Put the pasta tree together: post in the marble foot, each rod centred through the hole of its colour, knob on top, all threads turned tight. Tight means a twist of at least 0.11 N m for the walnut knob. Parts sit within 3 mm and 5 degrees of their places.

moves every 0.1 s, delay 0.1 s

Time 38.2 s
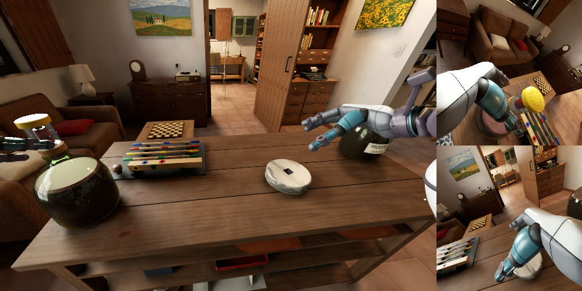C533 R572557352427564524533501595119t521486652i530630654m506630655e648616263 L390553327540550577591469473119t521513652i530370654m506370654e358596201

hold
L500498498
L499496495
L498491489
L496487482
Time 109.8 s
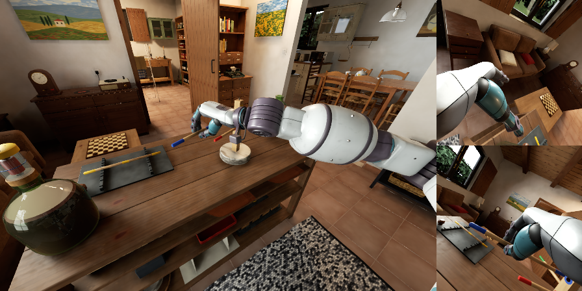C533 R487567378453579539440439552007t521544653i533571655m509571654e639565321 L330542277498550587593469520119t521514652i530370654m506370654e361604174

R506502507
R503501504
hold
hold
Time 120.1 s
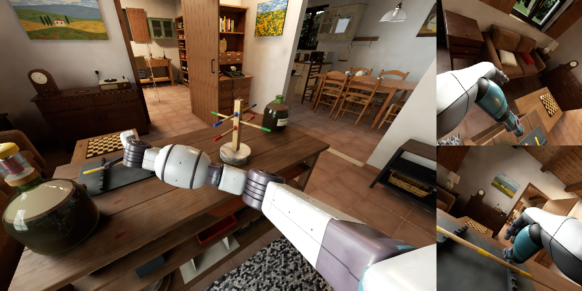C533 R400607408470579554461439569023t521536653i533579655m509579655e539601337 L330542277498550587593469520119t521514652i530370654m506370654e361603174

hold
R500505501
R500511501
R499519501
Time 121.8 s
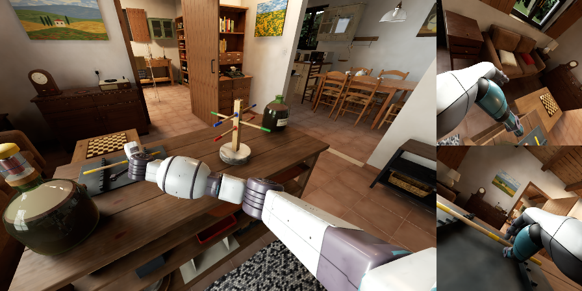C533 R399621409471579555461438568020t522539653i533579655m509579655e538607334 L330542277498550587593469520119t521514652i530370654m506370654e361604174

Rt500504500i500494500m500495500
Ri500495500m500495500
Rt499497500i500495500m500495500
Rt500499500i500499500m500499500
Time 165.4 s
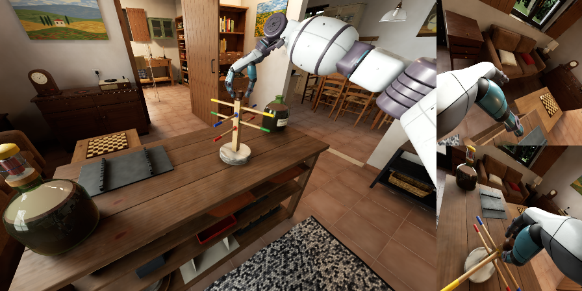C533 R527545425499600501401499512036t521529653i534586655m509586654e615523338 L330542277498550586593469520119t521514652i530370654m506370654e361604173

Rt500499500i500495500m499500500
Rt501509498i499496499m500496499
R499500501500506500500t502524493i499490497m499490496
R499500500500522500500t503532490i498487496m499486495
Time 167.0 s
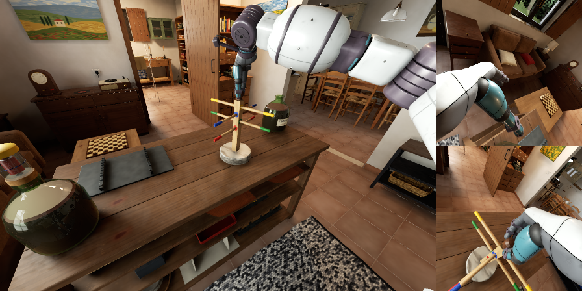C533 R526545426499600500532501595025t522535653i534580654m509582654e613516338 L330542277498550586593469520119t521514652i530370654m506370654e361603173

R500501502499552498500e447486517
R500502502499549498500t502525492i499488496m500487495e446476512
R500501501500533498500t501510498i499495499m500495499
R500501500500514498500t500499500i500501500m500501500e483491502
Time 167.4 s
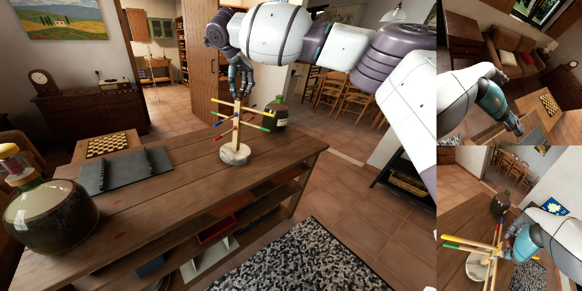C533 R527545426499600500587501549025t522535653i533580654m508582654e593507343 L330542277498550586593469521119t521514652i530370654m506370654e361603173

hold
Ri500501500m500501500
Rt501500500i500501500
Rt500498500i500503500m500503500
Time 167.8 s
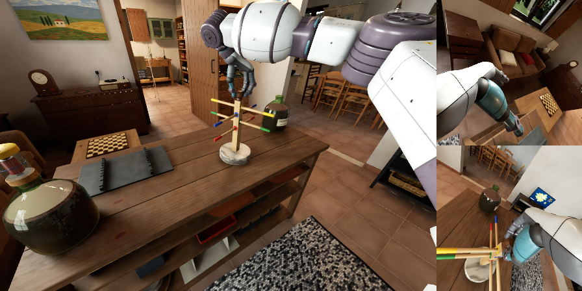C533 R527545426500600500593500538029t521533653i534582654m508584654e588505344 L330542277498550587593469520119t521514652i530370654m506370654e361604174

Rt500494500i500506500m500506500
Rt500493500i500506500m501506500
R501500500500499500500t500496500i500503500m501503500
R500499499500484500500t500499500m501499500
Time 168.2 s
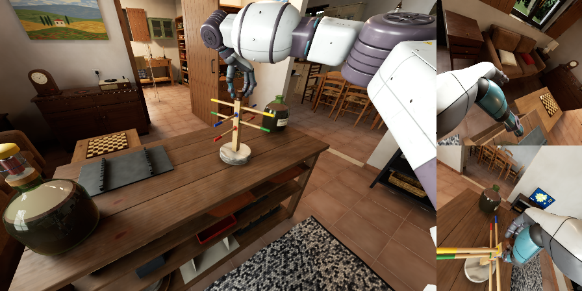C533 R527545426501600500593500538040t521528653i534587654m508589654e588505344 L330542277498550587593469520119t521514652i530370654m506370654e361604173

R499499498500463501500t500501500e538500488
R501499497500451501500
R502498497500449501500e552511482
R501499498500448502500
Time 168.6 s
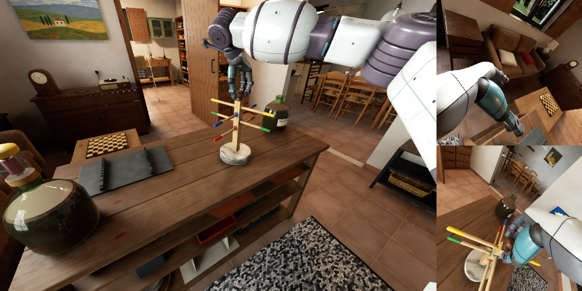C533 R526545426501600500568500574040t521527653i534588654m509588654e601506340 L330542277498550587593469520119t521514652i530370654m506370654e361604173

R500500499500448502500e546518482
R501500499500450502500
R502499498500452502500
R502499499500454502500e523517490
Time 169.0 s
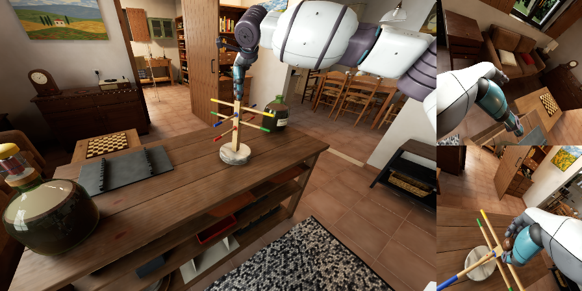C533 R526545425502600499500501600040t521528653i534588654m509588654e618513333 L330542277498550587593469520119t521514652i530370654m506370654e361604173

R502499500500456502500
R502500501500457502500
R502500501499457502500e499511503
R501500501499457501500
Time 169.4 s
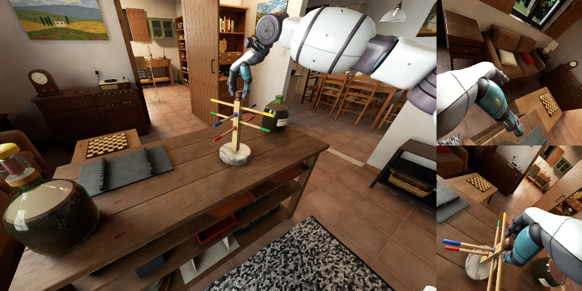C533 R527545425502600500439501579040t521528653i534588654m509588654e625519331 L330542277498550587593469520119t521514652i530370654m506370654e361604174

R501499501499457501500
R501500501499456501500e474506517
R501500501499465501500t500503500i500498500m500497500
R500500501500482501500t500506500i500494500m500493500
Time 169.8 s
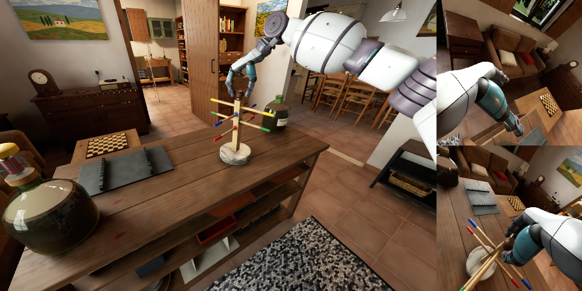C533 R528545425501600500404501527040t521528653i534588654m509588654e618522336 L330542277498550587593469520119t521514652i530370654m506370654e361603173

Rt500509500i500491500m500490500
Rt500504500i500496500m500495500
Rt500498500i500496500m500501500
Rt500507498i499498499m500496498
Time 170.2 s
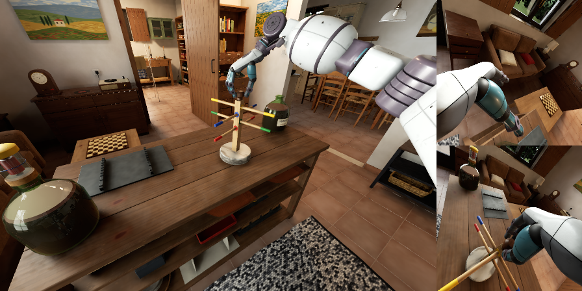C533 R528545425500600501401500511029t522532654i534581654m509583655e614523338 L330542277498550587593469520119t521514652i530370654m506370654e361603174

R499500500499510500500t502521495i499492498m499489496
R499500500499528500500t503532490i498487496m499484494e521497487
R500499499500540500500t503528492i498489497m499486495
R500499498501543500500t503530490i498487496m499484494
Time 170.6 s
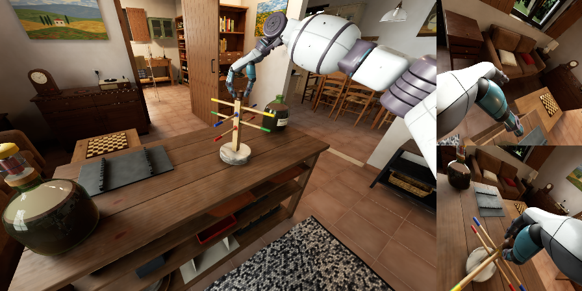C533 R527545425501600499404501529027t522534653i534580654m509582654e618522336 L330542277498550586593469520119t521514652i530370654m506370654e361603173

R499499498501543500500t504534488i498484495m499482493e517489486
R498500499501543500500
R498500500501542500500t503533488e501494498
R498500500501543500500i498485495e492505507
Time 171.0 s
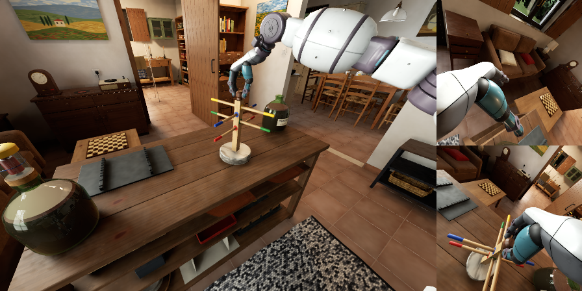C533 R527545425500600499440501580026t522535653i534580654m508582654e625518331 L330541277498550587593469520119t521514652i530370654m506370654e361603174

R499500501500546499500
R499500501500549499500
R498501501500551499500t503531488m500483493
R498501501500551498500e459481517
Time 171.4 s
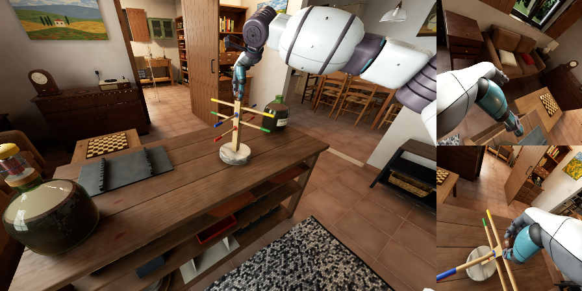C533 R527545425499600499502501600026t522535653i534580654m508582654e619518335 L330542277498550586593469520119t521514652i530370654m506370654e361604173

R499501502500551498500e453477517
R500501503500552498500
R500501502499552498500t503533488e445482516
R500501501499544498500t502520494i498491497m499489496e452479510
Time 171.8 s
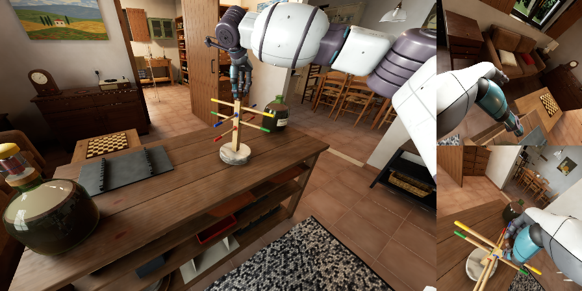C533 R527545426498600501570501572026t522535653i534580654m509582654e602511342 L330542277498550587593469521119t521514652i530370654m506370654e361603174

R500501501499525498500t500504500i500498500m500498500
R501501500500509499500t500499500i500501500m500501500
R502501500500502499500e497498500
Rt500500499i500501500m500501500e498496499
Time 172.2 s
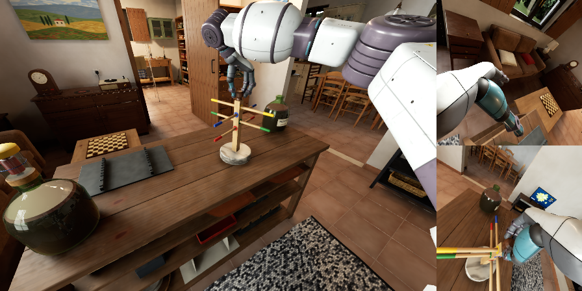C533 R527545426499600500593500538029t521532653i534581654m509583655e589506344 L330542277498550587593469520119t521514652i530370654m506370654e361603174

Ri500501500m500501500
Rt500497500i500504500m500504500
Rt500495500i500507500m500506499
R500500500500487500500t500495501m500504500
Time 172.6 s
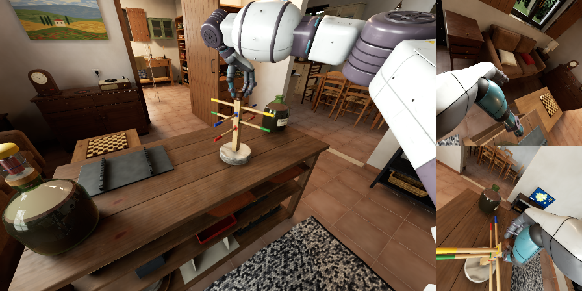C533 R527545426500600500593500538032t521531652i534583654m509585655e589505344 L330542277498550587593469520119t521514652i530370654m506370654e361603173

R499500499500467500500t500498500i500503500
R499500498500453501500e547504485
R500499498500448501500t500501500m500499500
R501498498500448501500
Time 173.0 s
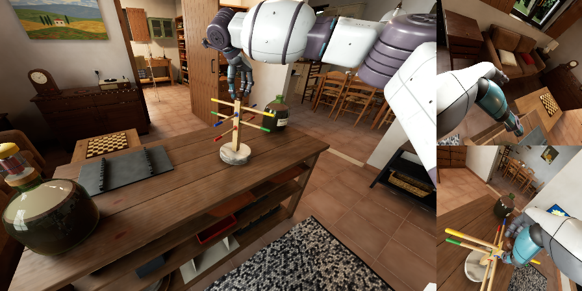C533 R526546426501600500571500571041t521527653i534588654m509589655e600506341 L330542277498550587593469520119t521514652i530370654m506370654e361603173

R501500498500448501500e547518482
R501500499500450502500
R501499498500452502500
R502499499500453502500e526517488
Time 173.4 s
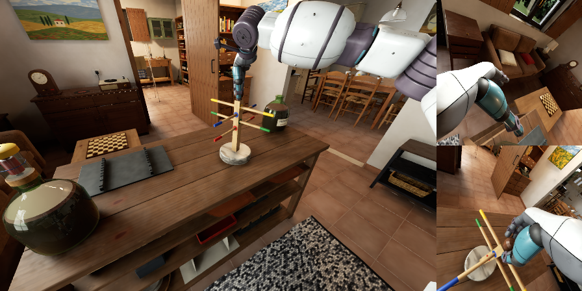C533 R526545426502600500503500600040t521528653i534588654m509588655e617512334 L330542277498550587593469520119t521514652i530370654m506370654e361604173

R502499500501455502500
R502499500500457502500
R502500500500458502500
R501500501500459502500e494508506
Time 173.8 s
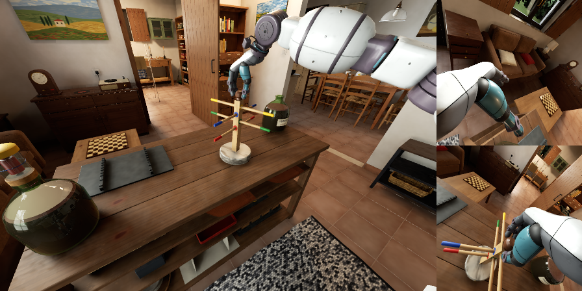C533 R527545425502600501441501581040t521528653i534588654m509588655e624519331 L330542277498550587593469520119t521514652i530370654m506370654e361603174

R501500502499458501500
R501499501499457501500
R501500501499461501500t500502500i499499500m500497500
R500501501499476501500t500505500i499495500m500494500
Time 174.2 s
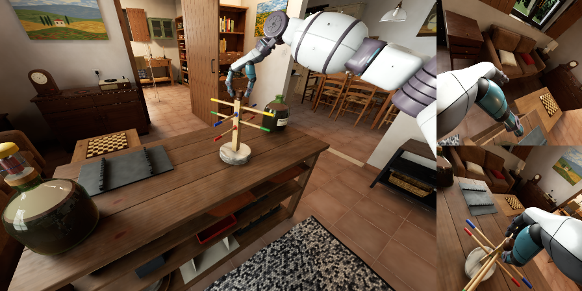C533 R527545425500600501405500532040t521528653i534588654m509588655e619522336 L330541277498550587593469520119t521514652i530370654m506370654e361603174

R500500501499491500500t500508500i500492500m500495500e491496504
Rt500509500i500491500m500495500
Rt500498500i500496500m500499500
Rt500501499i500501500m500498499
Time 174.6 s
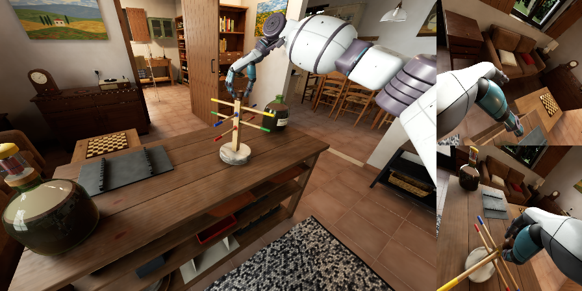C533 R527545425500600500401500511029t522533653i534582654m509584655e614522338 L330542277498550587593469520119t521514652i530370654m506370654e361603173

R499501500500506500500t501516496i499495499m499492497
R499500500500522500500t503530491i498489497m499486495
R500499499500537499500t504535488i498484495m499483493
R500499498500542500500
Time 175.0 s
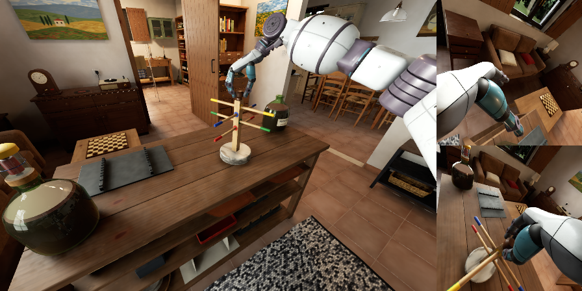C533 R527545425500600500403500524026t521535653i534581654m509583654e617522336 L330542277498550586593469520119t521514652i530370654m506370654e361603173

R499499499501542500500t504534488i498483494m499481493e519490485
R498500500501541500500
R498500500501542500500
R498500500500543500500i497484495m500482493e495502504
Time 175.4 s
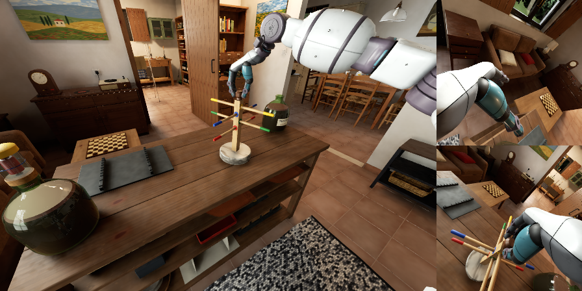C533 R527545425501600500435501576025t521535653i534580654m508582654e624519331 L330541277498550587593469520119t521514652i530370654m506370654e361603174

R498500500500545499500e485504511
R498500501500547499500t504532488i497485495m500483493
R498501502500550499500
R499501502500551498500t504531490i498486496m499484494e462484517
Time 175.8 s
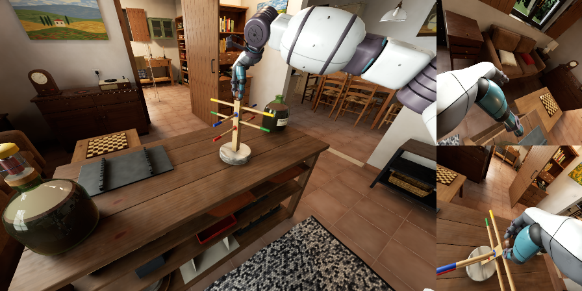C533 R526545425499600499494501600025t521535653i534579654m509582654e620518334 L330541277498550586593469520119t521514652i530370654m506370654e361603173

R499501501500551498500e457478516
R500501502500552498500t503530490
R500502502500552498500t503529490e447484517
R500502502499550498500t503523493i498489497m500487496e447478512
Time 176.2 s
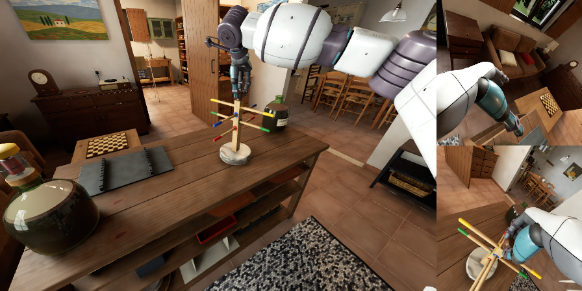C533 R526545426499600500564501577025t521535653i534580654m508582654e603512341 L330542277498550586593469520119t521514652i530370654m506370654e361603174

R500501501499533498500t501509498i499496499m500495499
R500501501499514498500t500499500i500501500m500501500e482491502
hold
Ri500501500
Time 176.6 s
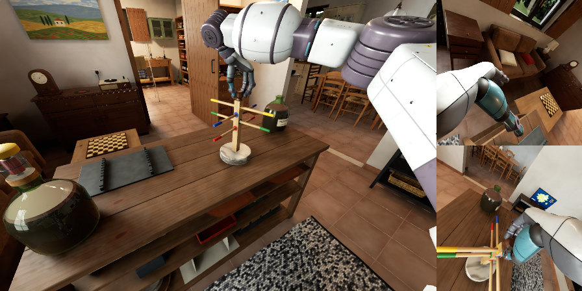C533 R526545426500600500592500539027t521534653i534580654m508583655e589506344 L330542277498550586593469520119t521514652i530370654m506370654e361604173

Rt501500500i500501500m500501500
Rt500498500i500503500m500502500
R500501500t500493500i500507500m500507500
Ri499507500
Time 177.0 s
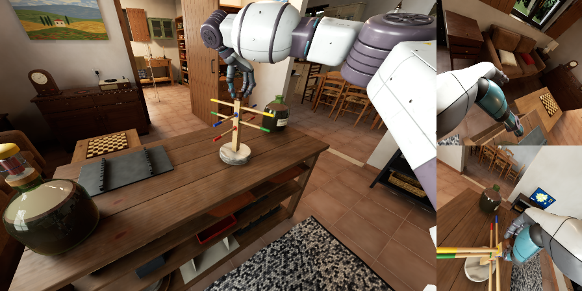C533 R526545426500600499592500538031t521532653i534582654m508585655e588505344 L330542277498550587593469520119t521514652i530370654m506370654e361604173

R500500500500499500500t500496500i499504500m501503500
R500500499500483501500t501500500m501499500
R500499498500463501500e539502488
R503499497500452501500t500501500m500498500
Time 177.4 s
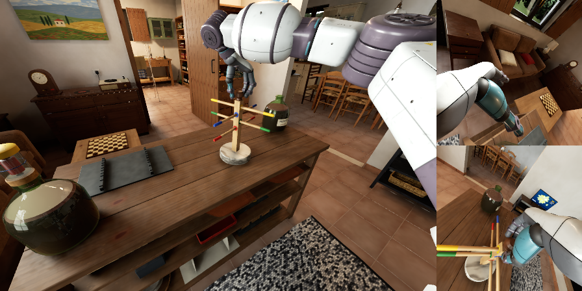C533 R526546426500600499588500547042t521527653i533589654m509590655e591506343 L330542277498550587593469520119t521514652i530370654m506370654e361604173

R502499497500449501500e552511482
R501499498500448502500
R500499499500448502500e547518481
R501500499500450502500
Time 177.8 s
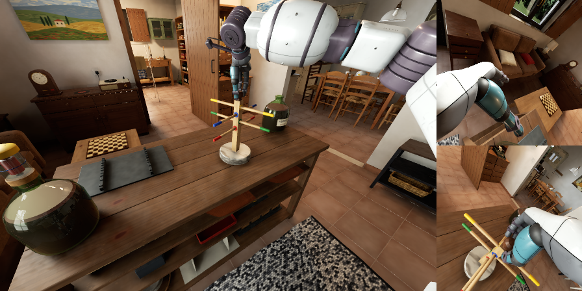C533 R526545426501600499535501594040t521527653i533589654m509588655e610510337 L330542277498550587593469520119t521514652i530370654m506370654e361604174

R502499499500452503500e532519486
R502499499500454503500
R502499500500455502500
R502500500500456502500e506512499
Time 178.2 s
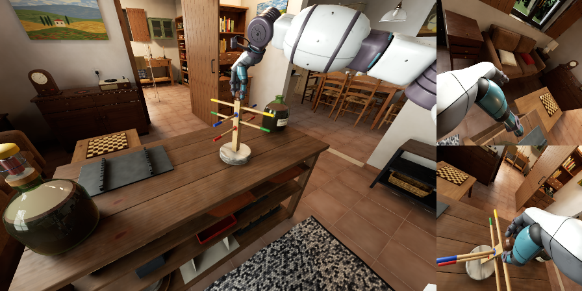C533 R527545425501600499466501594040t521528653i533589654m509588655e623517332 L330542277498550587593469520119t521514652i530370654m506370654e361604174

R502500501500457502500
R502499501500458502500
R501500501499457502500e481507514
R501500502499456501500
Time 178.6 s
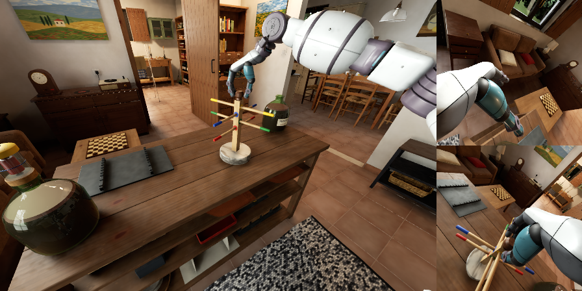C533 R527545425501600500417501555040t521528653i533589654m509588655e623521333 L330541277498550587593469520119t521514652i530370654m506370654e361603174

R500500502500465501500t500503500i500497500m500496500
R499501501500482501500t500507500i500493500m500494500
Rt500510500i500491500
R501498499t500504500i500495500m500494500
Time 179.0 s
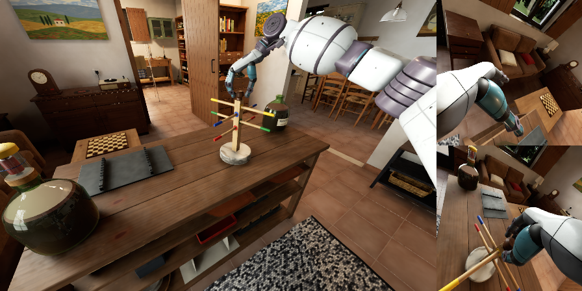C533 R528546425500600500401500511034t521530653i533586655m509585655e614523338 L330542277498550586593469520119t521514652i530370654m506370654e361603173

Rt500499500i500499500m500498499
Rt501512496i499495498m500493497
R499500500500510500500t503527492i499489497m499488495
R499500499500528500500t504537487i498484495m499483493e522495487
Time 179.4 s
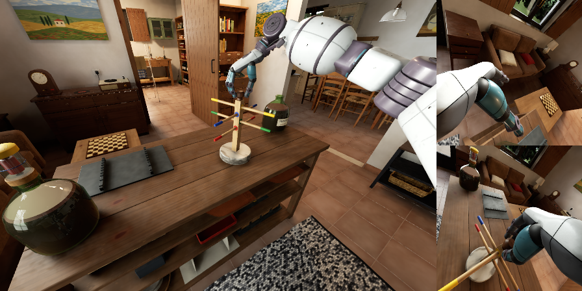C533 R528545425500600500401500511029t521532653i533581654m509582655e614523339 L330542277498550587593469520119t521514652i530370654m506370654e361603173

R500499498500540500500t504534488
R500499498500542500500t504534488i497483495m499482493
R499499499500541500500e516490487
R498499500501542500500
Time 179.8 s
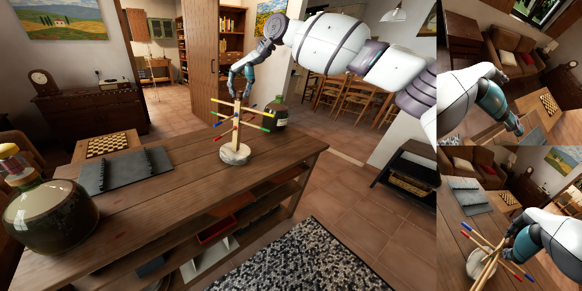C533 R527546425500600499417501556025t522535653i534580654m509582654e623522333 L330541277498550587593469520119t521514652i530370654m506370654e361603174

R498499500501543500500
R498500500501543499500t503532489i498485495m500484494e493501505
R499500500500546499500t503531489i498486495m500485494e484505512
R499500501500549499500t503530490i498486496
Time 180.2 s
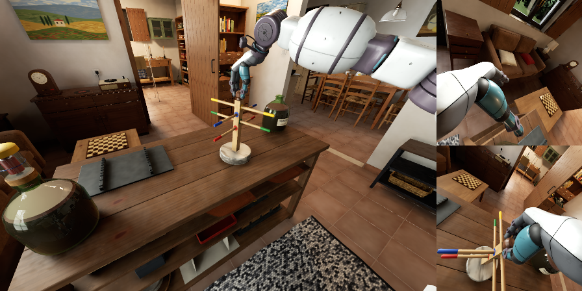C533 R527545425499600499465500594025t522535653i533580654m508581654e624519332 L330541277498550587593469520119t521514652i530370654m506370654e361603174

R499500502500550499500t502529490i498487496
R498500502500551498500e460481517
R498501502500552498500e453476517
R499501502500552498500
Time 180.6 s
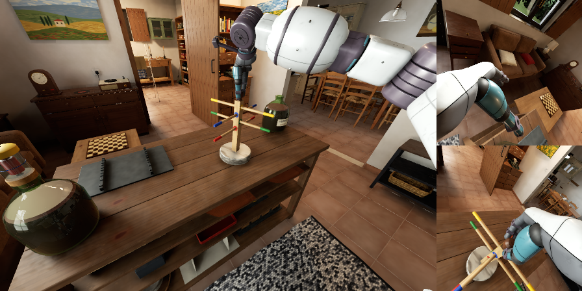C533 R527546426498600500536501593026t521535653i533580654m508582654e612516338 L330542277498550586593469520119t521514652i530370654m506370654e361604173

R500501502499552498500e446483516
R501501502499546498500t501519495i499491498m500490497e451478510
R500501501500527498500t500505499i500498499m500498499
R501501500500510498500t500499500i500501500m500501500
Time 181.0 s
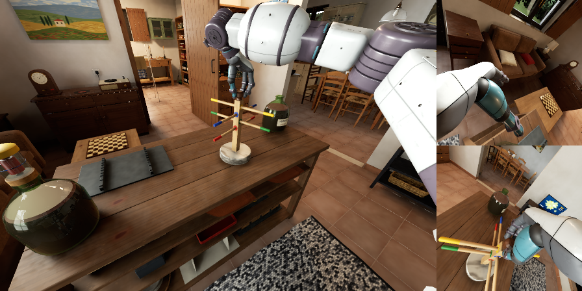C533 R527545426499600500589501546026t521535653i534580654m508582654e592507344 L330542277498550586593469521119t521514652i530370654m506370654e361603173

hold
Ri499501500
Rt501500500m500501500
Rt500497500i500504500m500504500
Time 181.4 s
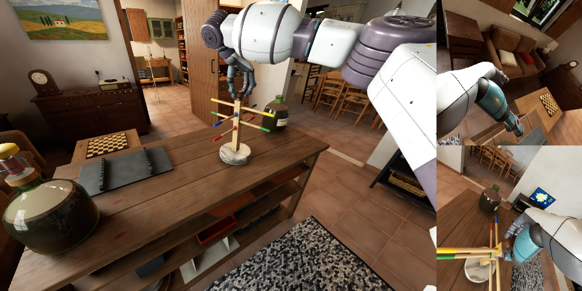C533 R527545426500600500592500538030t521532653i534582654m508583655e589506344 L330542277498550587593469520119t521514652i530370654m506370654e361603174

Rt500494500i500507500m500507500
R500500500t500494500m500505500
R500500500500495500500t500497500i500503500m500502500
R499499499500477501500t501500500m500499500e523497492
